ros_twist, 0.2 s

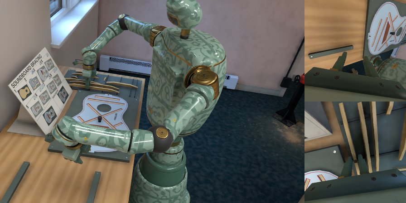R 379 -444 25, 0 0 -100, -39 -92 0, 19. L 519 264 169, -29 -36 -89, -54 -70 46, 50. Base. Camera 647 1027 940, -37 -75 -55, -93 34 15

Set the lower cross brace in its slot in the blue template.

right_twist: {linear: {x: 0.002, y: 0.000, z: 0.002}, angular: {x: 0.00, y: 0.00, z: 0.00}}
right_gripper: {position: 0.000}
left_twist: {linear: {x: 0.000, y: 0.000, z: 0.000}, angular: {x: 0.00, y: 0.00, z: 0.00}}
left_gripper: {position: 0.050}
cmd_vel: {linear: {x: 0.000, y: 0.000}, angular: {z: 0.00}}
